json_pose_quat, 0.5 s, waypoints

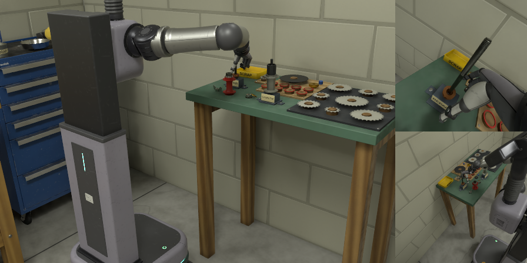R 511 -219 936, 1 36 -93, 100 -1 0, 60, tips 13 -10 104, 13 88 104, 5 36 67, -9 33 59. Base. Camera -960 -1235 1390, 70 60 -38, 64 -77 -3
{"arm": {"position": [0.511, -0.219, 0.936], "rotation": [0.128, -0.700, -0.691, -0.130], "gripper": 0.060, "thumb": [0.013, -0.010, 0.104], "index": [0.013, 0.088, 0.104], "middle": [0.005, 0.036, 0.067], "ring": [-0.009, 0.033, 0.059]}, "base": [0.000, 0.000, 0.000]}

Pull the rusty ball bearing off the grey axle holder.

{"arm": {"position": [0.511, -0.213, 0.928], "rotation": [0.128, -0.703, -0.688, -0.131], "gripper": 0.039, "thumb": [0.013, 0.006, 0.104], "index": [0.013, 0.076, 0.105], "middle": [0.005, 0.036, 0.063], "ring": [-0.008, 0.034, 0.056]}}
